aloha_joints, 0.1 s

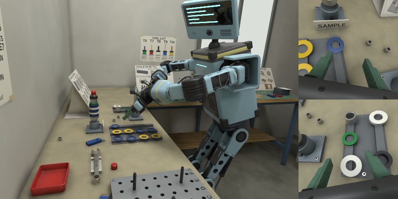R joints 95 53 -102 121 28 -52 -109, 515 -175 64, 66 26 -70, 36 -93 0, 69. L joints 98 34 -100 100 34 -55 -106, 607 119 70, 69 -16 -71, -23 -97 0, 64. Torso joints 472. Base. Camera 619 1209 463, -13 -96 -26, -99 12 4
[1.710, 0.601, -1.753, 1.747, 0.602, -0.964, -1.849, 0.59, 1.664, 0.921, -1.788, 2.112, 0.481, -0.899, -1.898, 0.62, 0.472, 0.000, 0.000, 0.000]

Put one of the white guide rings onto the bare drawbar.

[1.714, 0.572, -1.756, 1.577, 0.674, -0.848, -1.954, 0.59, 1.663, 0.921, -1.788, 2.112, 0.480, -0.899, -1.898, 0.62, 0.472, 0.000, 0.000, 0.000]
